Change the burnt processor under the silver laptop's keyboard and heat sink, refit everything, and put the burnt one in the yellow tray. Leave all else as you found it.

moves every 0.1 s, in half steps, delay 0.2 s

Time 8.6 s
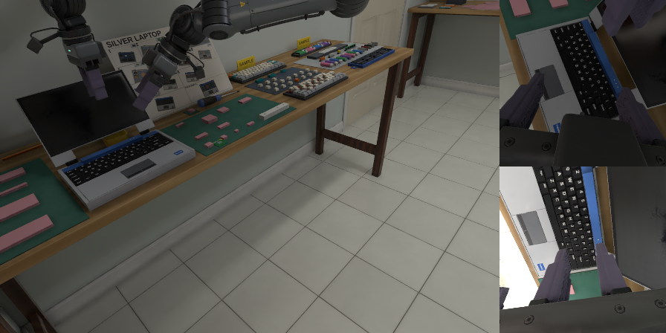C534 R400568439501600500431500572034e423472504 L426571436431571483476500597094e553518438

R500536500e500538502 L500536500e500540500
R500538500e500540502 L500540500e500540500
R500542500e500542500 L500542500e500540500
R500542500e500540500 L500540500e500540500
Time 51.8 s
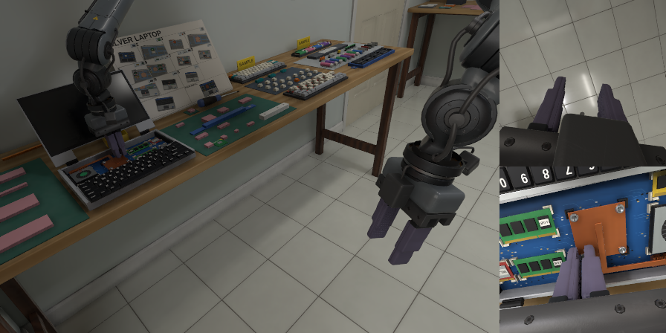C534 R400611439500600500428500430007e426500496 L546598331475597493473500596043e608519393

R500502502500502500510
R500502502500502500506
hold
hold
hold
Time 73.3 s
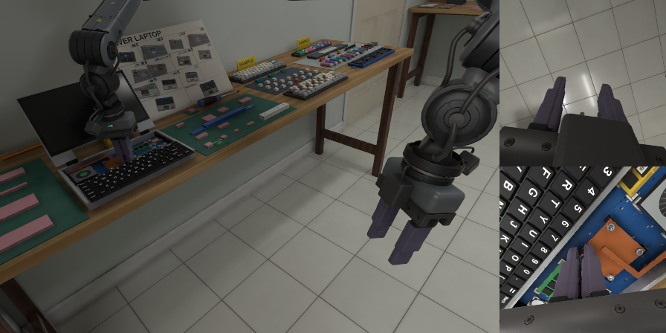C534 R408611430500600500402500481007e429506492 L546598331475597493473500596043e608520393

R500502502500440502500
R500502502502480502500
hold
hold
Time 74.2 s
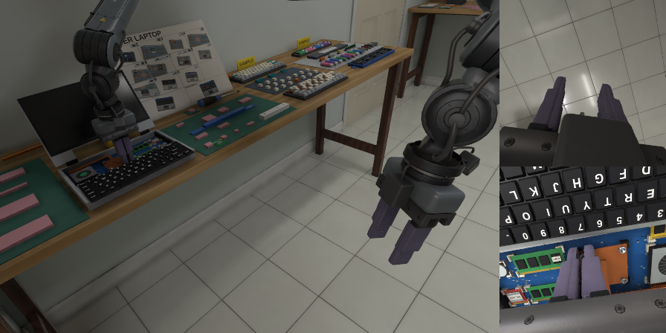C534 R408611430500600500428500430008e430502490 L546598331475597493473500596043e608520393

hold
R500498498500508500500
R500498498500546500500
R500500500500588500500
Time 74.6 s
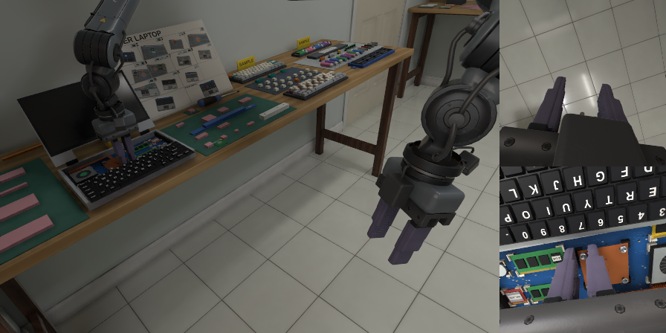C534 R408611431500600500428500431015e430502490 L546598331475597493473500596043e608520393

R500500500500606500500
R500500500500606500500
R500500500500608500500
R500500500500608500500
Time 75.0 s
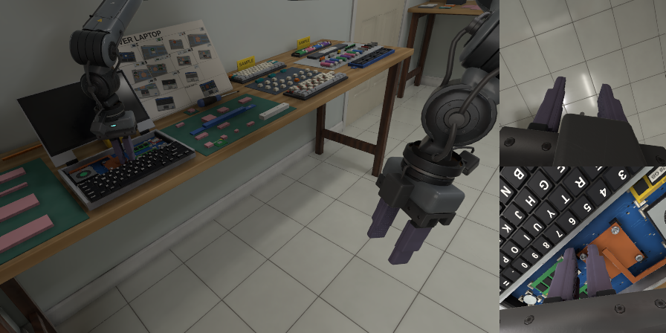C534 R408611431500600500401500489015e429505492 L546598331475597493473500596043e608520393

R500500500500608500500
R500500500500608500500
R500500500500608500500
R500500500500608500500e502514500
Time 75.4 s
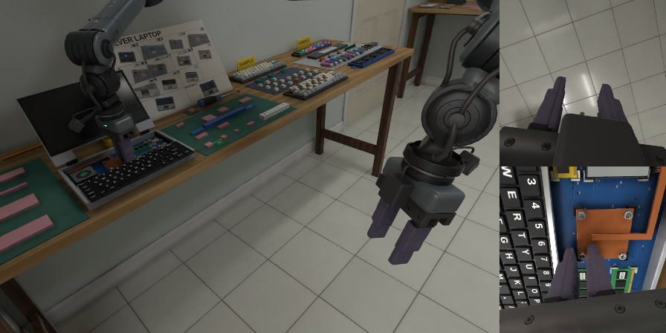C534 R408611431500600500425500567015e429510493 L546598331475597493473500596043e608520393

R500500500500608500500
R500500498500608500500
R500502500500608500500
R500500500500608500500
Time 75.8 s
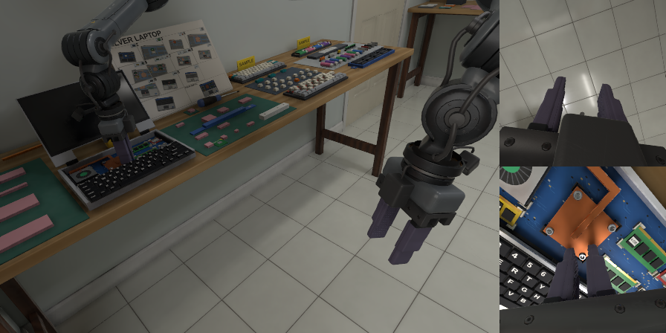C534 R408611431500600500499500600015e430513495 L546598331475597493473500596043e608519393

R500500502500606500500
R500500498500606500500
R500500500500608500500
R502500500500608500500
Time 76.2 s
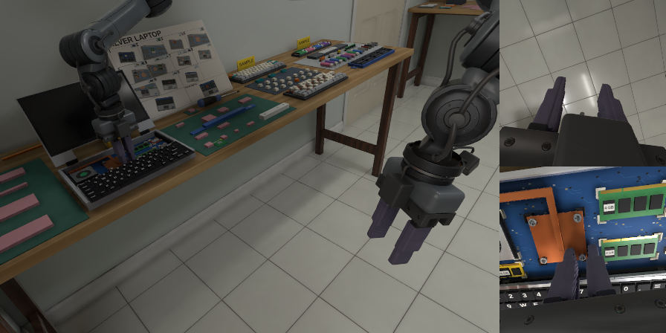C534 R408611431500600500573500568015e431517496 L546598331475597493473500596043e608519393

R500500500500608498500
R500502500500608498500
R500500500500608500500e502506502
R500500500500608500500
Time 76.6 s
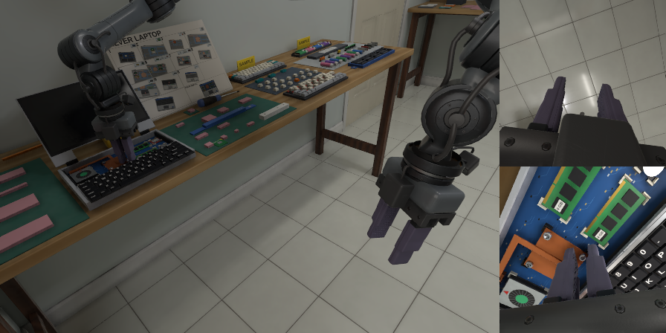C534 R408611431500600500600500491015e432521496 L546598331475597493473500596043e608519393

R500500500500608500500
R500502500502602500500
R500500500500562500500
R500500500500520500500
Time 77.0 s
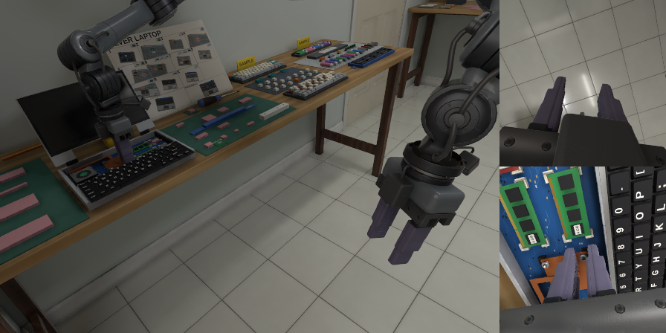C534 R408611431500600500561500421015e433523496 L546598331475597493473500596043e608519393

hold
R500498498500498500485
hold
hold
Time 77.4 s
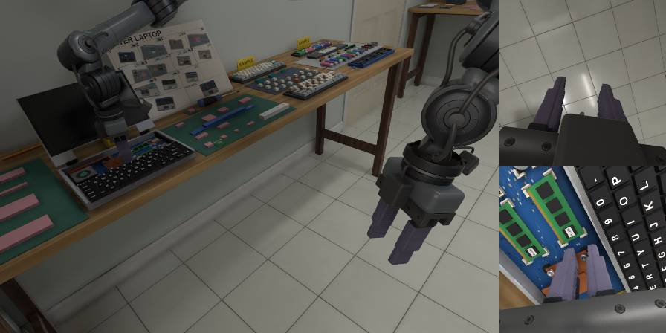C534 R408611431500600500545500411015e434524496 L546598331475597493473500596043e608519393

hold
hold
hold
R500500500500494500500
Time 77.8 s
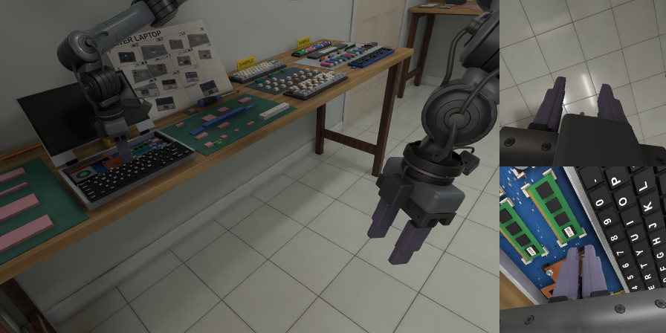C534 R408611431500600500546500411008e434524496 L546598331475597493473500596043e608519393

R500500500500454500500
R500500500500412500500
R500500500500396500500
R500500500500394500500
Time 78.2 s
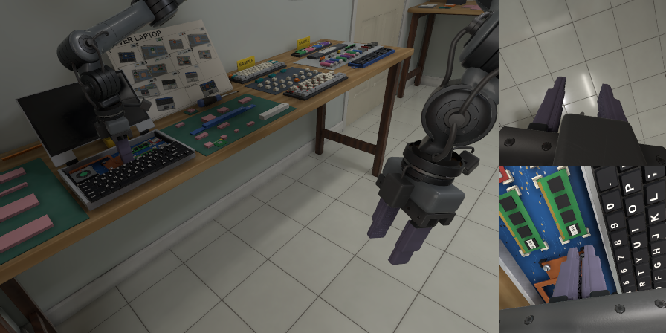C534 R408611431500600500567500425007e433524496 L546598331475597493473500596043e608519393

R500502500500392500500
R500502500500390500500
R500502500500392500500
R500502500500392500500
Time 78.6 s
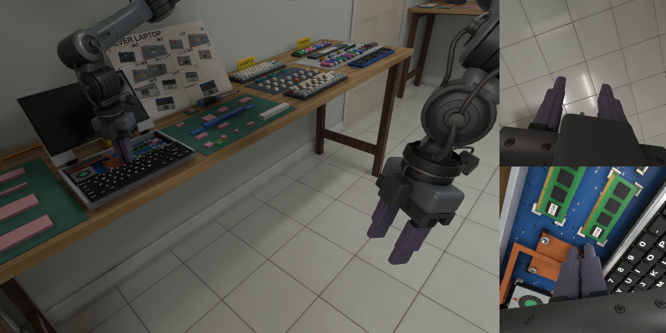C534 R408611431500600500600500499007e432521496 L546598331475597493473500596043e608519393

R502502500500392500500
R502502500500392500500
R502502500500392500500e494478497
R502502500500392500500
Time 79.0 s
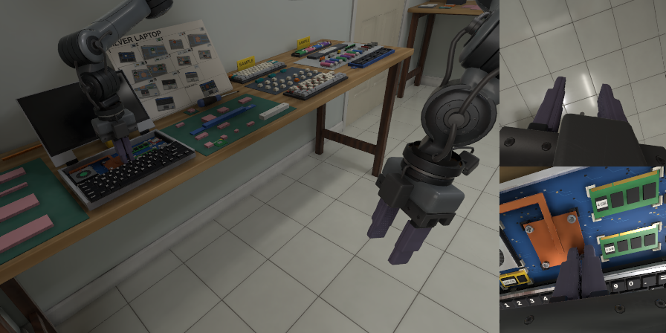C534 R408611431500600500568500573007e431518495 L546598331475597493473500596043e608519393

R502502500500392500500
R502502500500392500500
R502502500500392500500
R502502502500392500500
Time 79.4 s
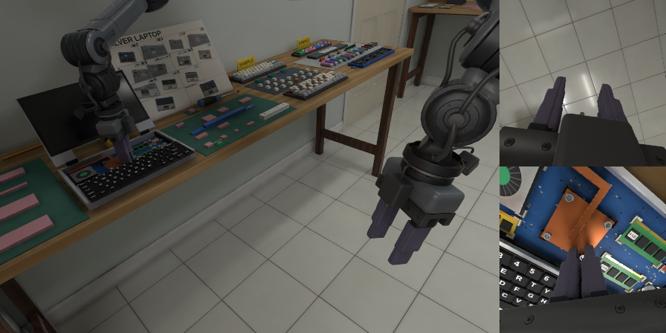C534 R408611431500600500492500600007e430514494 L546598331475597493473500596043e608519393

R502502502500392500500
R502502502500392500500
R502502502500392500500
R502502502500392500500
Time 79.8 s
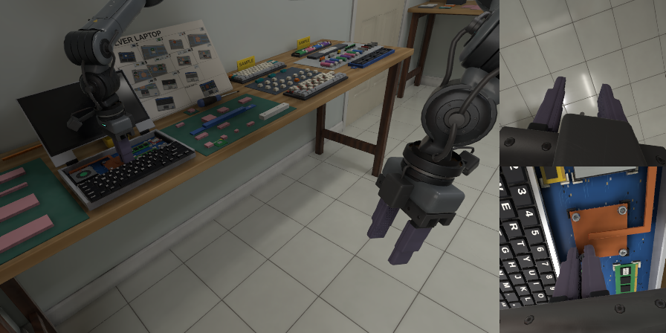C534 R408611430500600500420500561007e430510493 L546598331475597493473500596043e608519393

R502502502500392500500
R502502502502392500500
R500502502502392500500
R500502502500400500510
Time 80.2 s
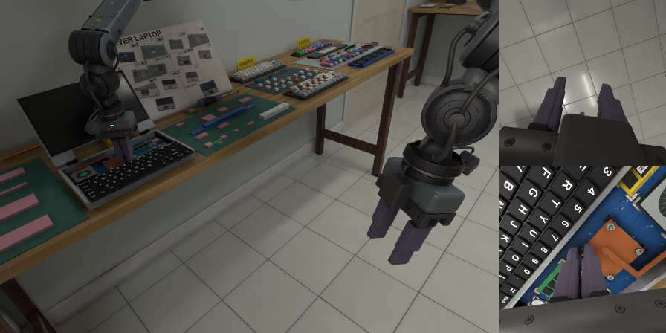C534 R408611430500600500402500482007e429506492 L546598331475597493473500596043e608519393

R500502502500440500508
R500502502500480500500
hold
hold
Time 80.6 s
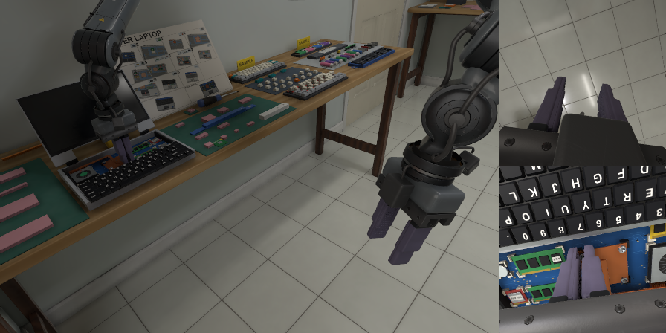C534 R408611430500600500428500430007e430502491 L546598331475597493473500596043e608519393

hold
R500498498500508500500
R500500498500546500500
R500500500500588500500e499510506
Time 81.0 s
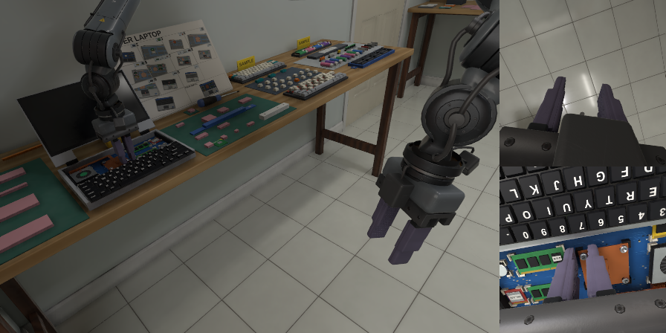C534 R408611431500600500428500431015e429502491 L546598331475597493473500596043e608519393

R500500500500606500500
R500500500500608500500
R500500500500608500500
R500500502500608500500
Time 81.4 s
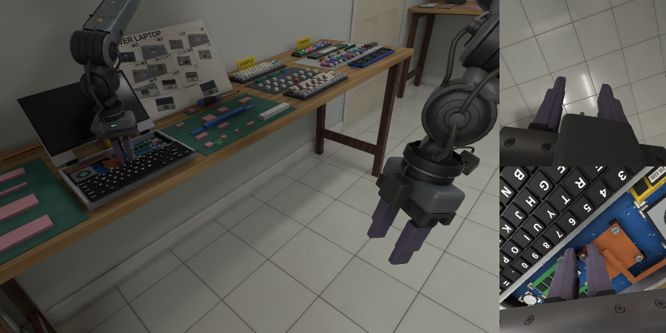C534 R408611431500600500401500489015e429505492 L546598331475597493473500596043e608519393

R500500500502608500500
R500500500500608500500
R500500498500608500500
R500502502500606500500
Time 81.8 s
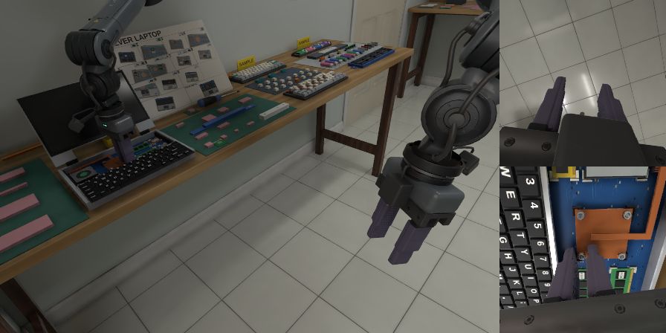C534 R408611431500600500425500567015e430509493 L546598332475597493473500596043e608519393

R502500500500608500500
R500500500500608500500
R500500498500608500500
R500500498500608500500
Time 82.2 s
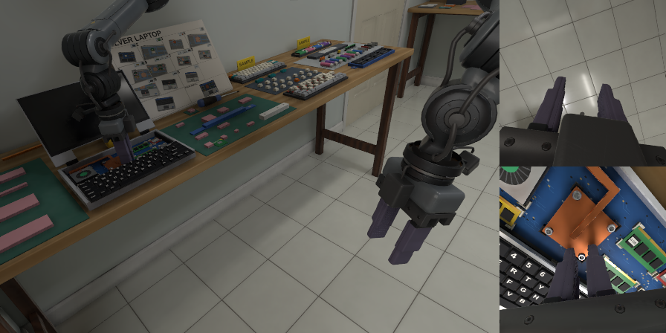C534 R408611431500600500499500600015e430514495 L546598331475597493473500596043e608519393

R500500500500608500500
R500500500500608500500
R500500500500608500500
R500502500500608500500
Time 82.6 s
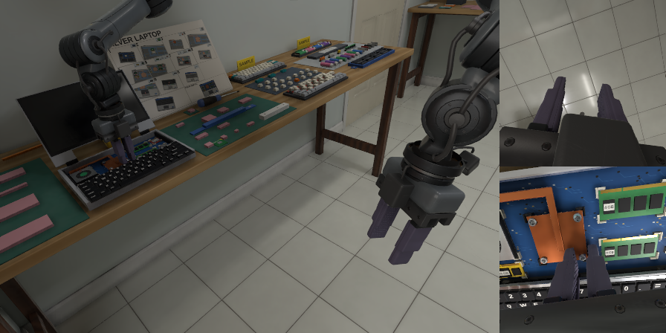C534 R408611431500600500573500568015e431518495 L546598331475597493473500596043e608519393

R500500500500608500500
R500500500500608500500e502508500
R500500500500608500500
R500500500500608500500
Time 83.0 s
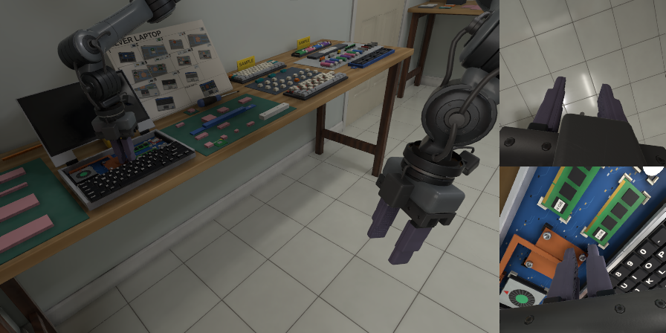C534 R408611431500600500600500491015e432521496 L546598331475597493473500596043e608519393

R500500500500608500500
R500500500500600500500
R502500500500562500500
hold
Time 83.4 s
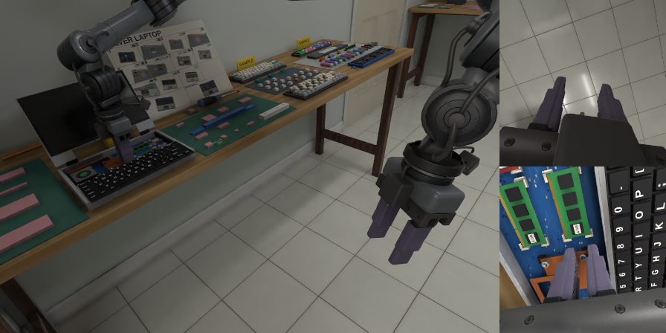C534 R408611431500600500561500421015e433523496 L546598331475597493473500596043e608520393

hold
R498500500498500500485
hold
hold
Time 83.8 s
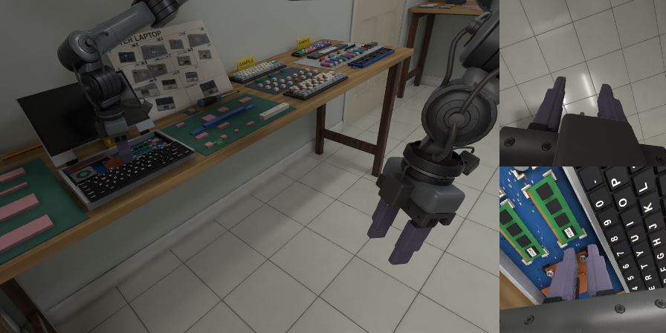C534 R408611431500600500546500411015e434525496 L546598331475597493473500596043e608520393

hold
hold
hold
hold
